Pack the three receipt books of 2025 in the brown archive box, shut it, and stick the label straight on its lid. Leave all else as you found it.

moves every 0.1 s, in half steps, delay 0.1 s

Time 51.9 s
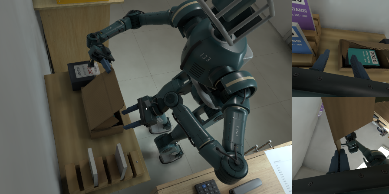C556 R493706412543487411566571522002e519721517 L513716360423563490490503599066e601677306

R512514503489498535500 L514470478495536487500
R510514502488498536500 L514472478495538487500
R509516504488498536500 L508474486495538487500e540484498
R509516504488498536500 L503480499495538487500
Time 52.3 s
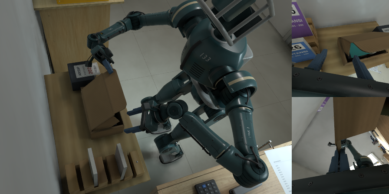C556 R496709412546491412547587516002e520723517 L516710356429570508517506598069e613674304

R507514503488500536500 L492486518495538487500
R505514502488500536500 L481492533495538487500
R505514502488500536500 L473498547495536487500
R505516502488500538500 L468502558495536487500
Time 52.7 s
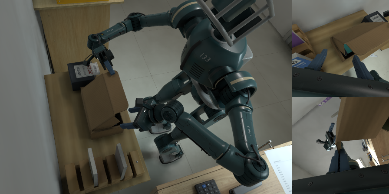C556 R497712413548495412524597508002e521725516 L512708362440577523543506590069e606671305

R504516502488500538500 L466504564495538487500
R502516501488500536500 L464504563495538487500
R502516501488500536500 L465504561495536487500
R502516501488500536500 L465504561495536487500e419484536
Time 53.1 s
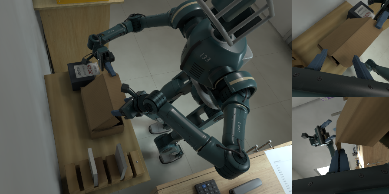C556 R498715413548500413499600499002e521726516 L505709375456583535566504575069e589668310

R502516501488500536500 L465502561494536489500
R502514501488500536500 L465502561494536489500
R500516500488500536500 L469512561495538487500
R498516499488500536500 L473522558495536487500
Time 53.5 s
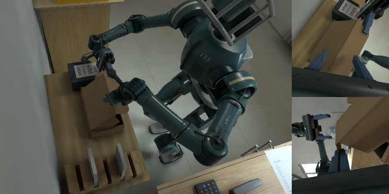C556 R498718413548505412474596491002e522727515 L498710387474587541583499555069e573667320

R498516499488500536500 L479538552494532489500
R498514499487500536500 L485546544495530491500
R496514498487500536500 L492546534497524492500
R495512498486500537500 L493536525498516495500
